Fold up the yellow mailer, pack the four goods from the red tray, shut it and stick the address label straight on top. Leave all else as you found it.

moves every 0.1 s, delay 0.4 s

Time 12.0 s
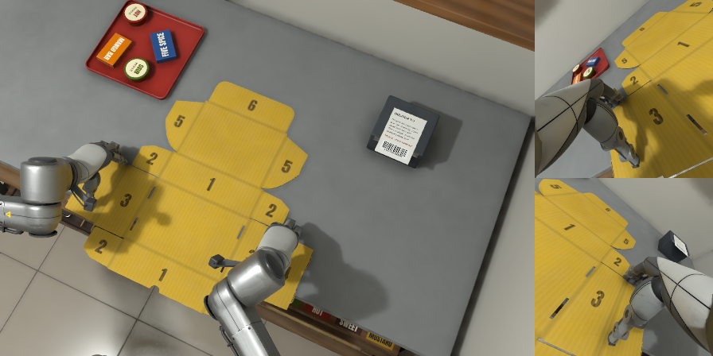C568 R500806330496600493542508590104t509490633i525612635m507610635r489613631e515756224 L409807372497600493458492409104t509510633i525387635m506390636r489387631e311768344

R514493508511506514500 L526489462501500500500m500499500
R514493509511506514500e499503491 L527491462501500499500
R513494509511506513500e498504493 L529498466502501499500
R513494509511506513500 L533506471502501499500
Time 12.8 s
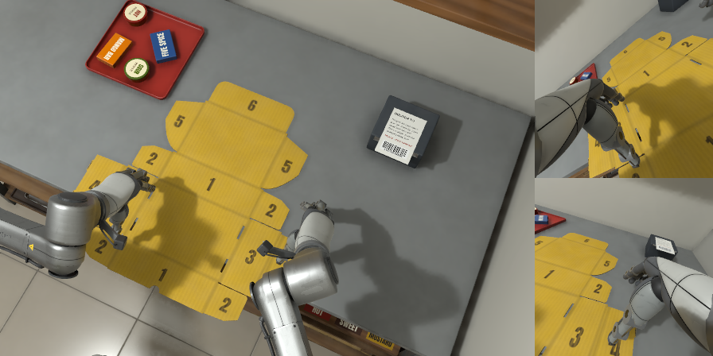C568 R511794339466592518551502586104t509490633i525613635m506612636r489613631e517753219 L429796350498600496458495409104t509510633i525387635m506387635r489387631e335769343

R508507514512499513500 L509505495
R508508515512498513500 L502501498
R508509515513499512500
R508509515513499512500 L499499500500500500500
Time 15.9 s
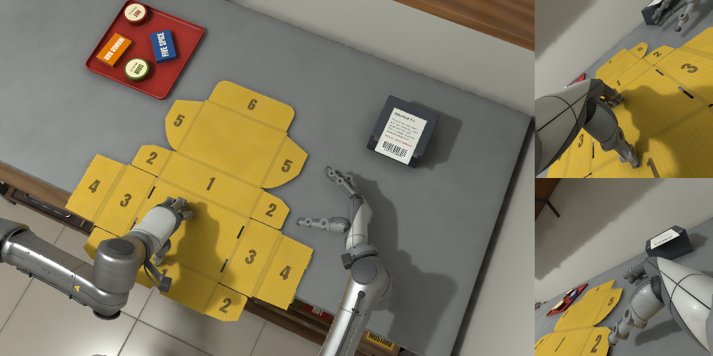C568 R523799360423534554554490584104t509490633i525613635m506612636r489613631e503771238 L448808340504600508458509410104t509511633i525387635m506388635r489387631e350774335

R487506512499498501500 L497503497513500494500t500499500
R480507518498497500500 L497502497511501495500
R473506521498497500500 L498502498508500496500
R468503521 L498502500504500497500
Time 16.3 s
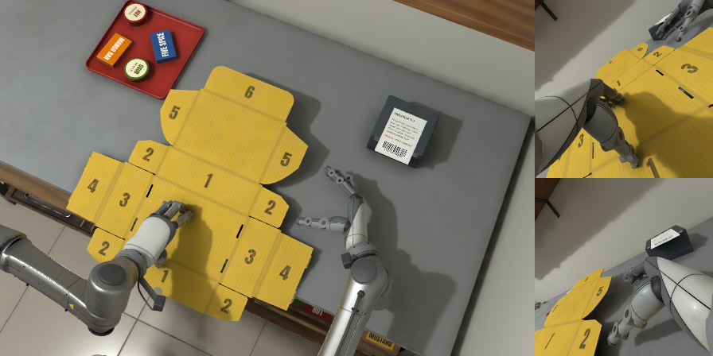C568 R523800360423534554554490584104t509490633i525613635m506612636r489613631e503771238 L448808340513595527460530413104t509511633i525387635m506387635r489387631e348776334

R467500519499499499500e494502510 L499501500t500498501
R466500518498499498500e496500509
R468500518e495501511 Lm500500501
R473500516499499499500 L499501501497500502500
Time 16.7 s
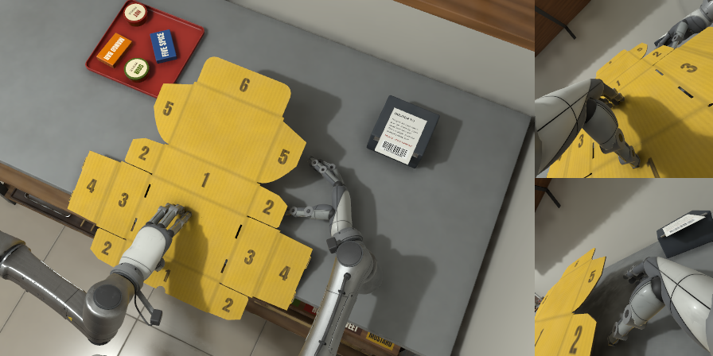C568 R514803368420534550550492586104t509490633i525613635m506612636r489613631e500772245 L447808339519589541462545419104t509511632i525387635m507387635r489387631e347778332

R479499512 L500501502493500503500e502496504
R488499506 L501501504489500505500
L501501505487500506500m500501500
L501501505485500507500
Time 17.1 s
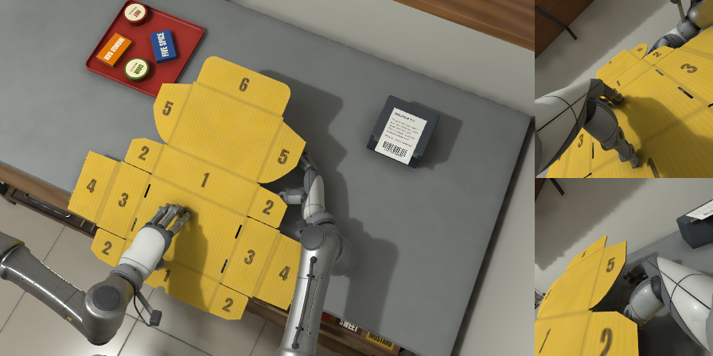C568 R500804376420537548549493587104t509490633i525613635m506612636r489613631e498773248 L447808339519589541462545419104t509510633i525387635m507387635r489387631e347778332

L501502504484500507500
L500502504484500508500
L500503504484500508500e507492505
L500507503486500506500t500501500
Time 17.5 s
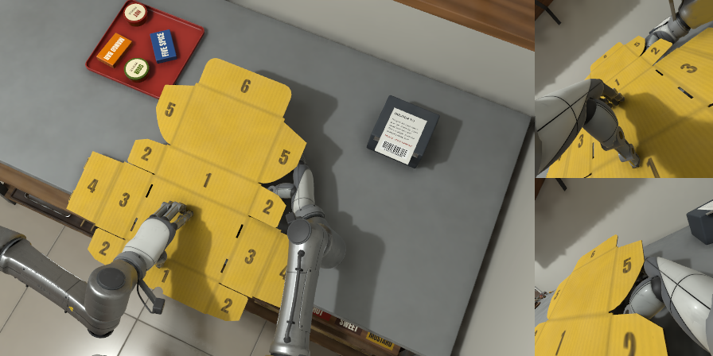C568 R496804378420537547548493587104t509490633i525613635m506612636r489613631e496773250 L448808340512596525460528413104t509510633i525387635m507387635r489387631e348776334

L499510502489500505500
hold
L498508500495501502500m501501503
hold
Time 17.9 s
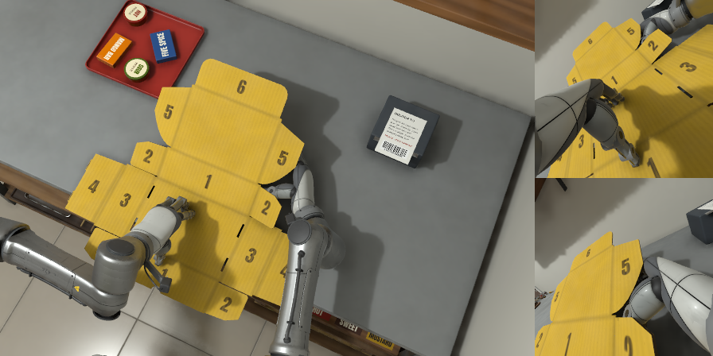C568 R496804378420537548548492587104t509490633i525613635m506612636r489613631e496774250 L448808341502600505458506409104t509509633i525387635m506387634r489387631e350774335

hold
R493491500501499502500t500499499
R488483499503499504500
R485480493502499504500t500498499 L497509499m502501502
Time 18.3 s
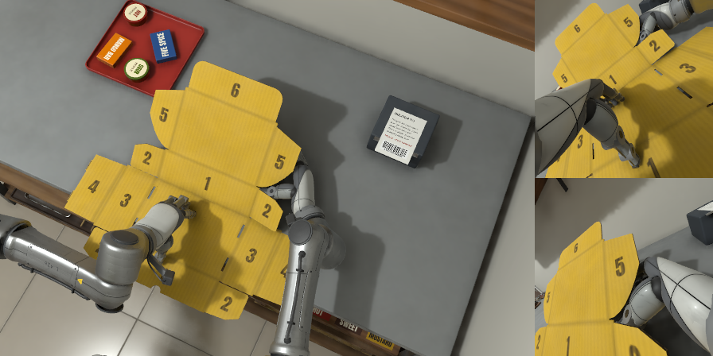C568 R496804378420537548548492587104t509490633i525613635m506612636r489613631e496774250 L448808341500600501458501409104t509510633i525387635m505387634r489387631e351773335

R486482486501500503500
R488487482t500497499 Lm503501503
R491491484t500496499
R503498495
